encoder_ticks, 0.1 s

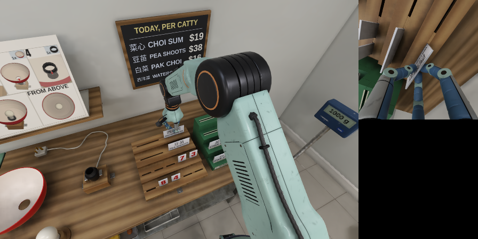R joints -14 39 85 -3 50 4, 541 135 915, -1 -1 -100, 98 19 -1, 8, tips 0 -12 146, 10 6 147, -10 6 147. Torso joints 285. Base. Head -10 48. Camera 49 196 1535, 66 -12 -74, -18 -98 0
1891,2493,3012,2018,2615,2095,8,0,-12,146,10,6,147,-10,6,147,285,0,0,2048,1930,2596

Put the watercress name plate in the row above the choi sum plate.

1891,2490,3013,2019,2618,2095,2,0,-12,146,8,4,147,-6,3,147,285,0,0,2048,1930,2597
